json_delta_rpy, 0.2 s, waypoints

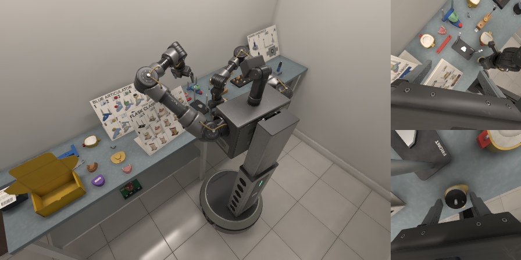R 394 -45 50, 0 0 -100, -17 -99 0, 65. L 519 135 344, 23 -33 -91, -82 -57 0, 110. Base. Camera -437 653 1102, 55 -35 -76, -53 -85 0

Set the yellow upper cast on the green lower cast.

{"right": {"position": {"x": 0.3, "y": 0.1, "z": -7.9}}, "left": {"position": {"x": -0.2, "y": 0.0, "z": 0.0}, "rotation": {"roll": 0.0, "pitch": 0.0, "yaw": 0.1}}}
